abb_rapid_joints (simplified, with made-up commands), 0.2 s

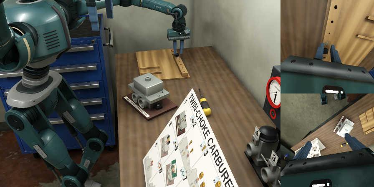R joints 148 31 -115 92 -42 98 -127, 390 -148 411, 0 0 -100, 0 100 0, 110. L joints 92 51 -104 67 -84 80 -55, 547 405 72, -1 1 -100, -94 -35 1, 22. Torso joints 416. Base. Camera 738 -925 674, -25 80 -54, 96 26 -5
T_ROB_R: MoveAbsJ [148.3,31.3,-115.5,92.1,-42.2,98.4,-127.1], v10, fine, tool0;
T_ROB_R: g_MoveTo 110.0;
T_ROB_L: MoveAbsJ [92.2,51.4,-104.1,67.0,-84.1,79.7,-54.7], v10, fine, tool0;
T_ROB_L: g_MoveTo 21.8;
Set_torso [416.2];
Set_base [0.0,0.0,0.0];

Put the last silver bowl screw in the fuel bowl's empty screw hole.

T_ROB_L: MoveAbsJ [91.8,51.4,-104.2,66.8,-84.2,79.4,-54.5], v30, fine, tool0;
Set_base [0.1,-0.1,0.0];
